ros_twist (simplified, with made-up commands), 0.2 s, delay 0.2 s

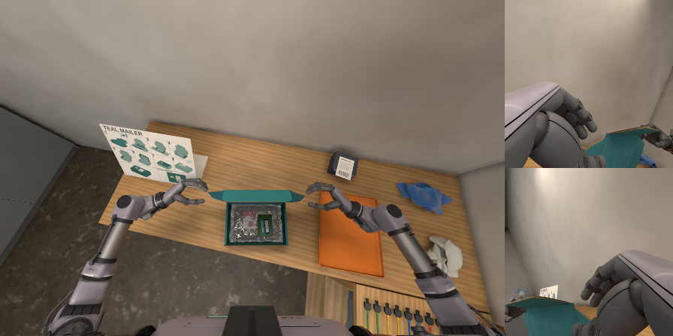R 338 -217 1062, -4 96 -29, 90 16 41, 30, tips 15 24 124, 22 70 125, 5 70 125, -13 69 122, -33 70 109. L 351 188 1057, -19 -95 -27, -87 29 -41, 30, tips 15 -24 124, 22 -69 126, 5 -69 125, -13 -70 121, -33 -70 109. Base. Head 0 69. Camera 216 0 1685, 36 0 -93, 0 -100 0

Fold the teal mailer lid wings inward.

right_twist: {linear: {x: 0.002, y: -0.013, z: -0.087}, angular: {x: 0.25, y: 0.63, z: 0.00}}
right_gripper: {position: 0.031}
right_thumb: {thumb_x: 0.000, thumb_y: 0.000, thumb_z: 0.000}
right_index: {index_x: 0.000, index_y: 0.000, index_z: 0.000}
right_middle: {middle_x: 0.000, middle_y: 0.000, middle_z: 0.000}
right_ring: {ring_x: 0.000, ring_y: 0.000, ring_z: 0.000}
right_little: {little_x: 0.000, little_y: 0.000, little_z: 0.000}
left_twist: {linear: {x: 0.013, y: 0.017, z: -0.085}, angular: {x: -0.05, y: 0.61, z: -0.19}}
left_gripper: {position: 0.030}
left_thumb: {thumb_x: 0.000, thumb_y: 0.000, thumb_z: 0.000}
left_index: {index_x: 0.000, index_y: 0.000, index_z: 0.000}
left_middle: {middle_x: 0.000, middle_y: 0.000, middle_z: 0.000}
left_ring: {ring_x: 0.000, ring_y: 0.000, ring_z: 0.000}
left_little: {little_x: 0.000, little_y: 0.000, little_z: 0.000}
cmd_vel: {linear: {x: 0.000, y: 0.000}, angular: {z: 0.00}}
head: {pan: 0.00, tilt: 0.00}
